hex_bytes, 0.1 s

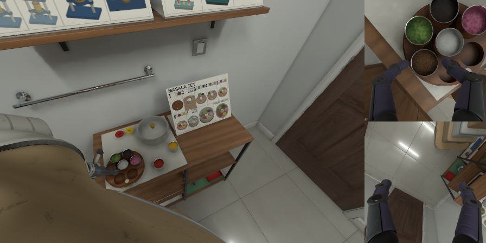R 492 290 -54, 0 100 0, -84 0 55, 126, tips 0 -74 146, 0 74 147. L -360 692 284, 9 92 38, 97 0 -23, 63, tips 0 40 146, 0 -40 147. Base. Head 33 49. Camera 757, 0 76 65, 100 0 0

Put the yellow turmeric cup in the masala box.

8048037FE8008008000008008008008008008008808697A17F481180877A8008187FA8007EC801800800800800800
